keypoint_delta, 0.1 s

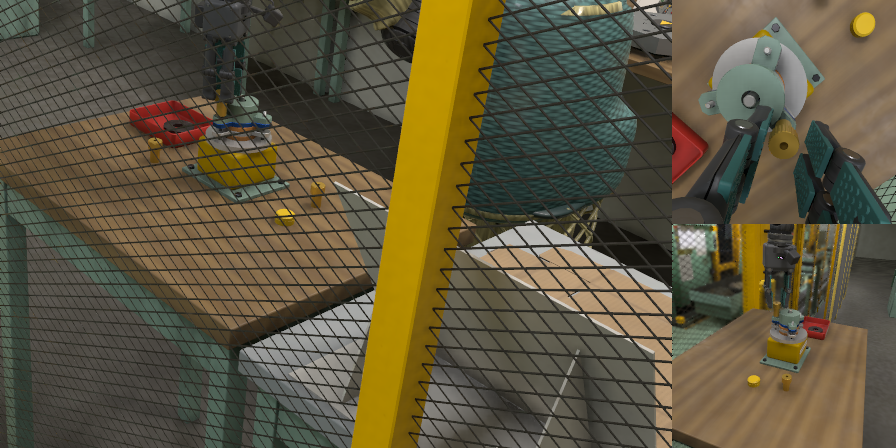R -122 547 1489, 0 100 -1, -22 -1 -98, 31. Camera 726, 5 46 89, 99 -12 0

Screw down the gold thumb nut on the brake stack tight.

R500500499477501500525501500
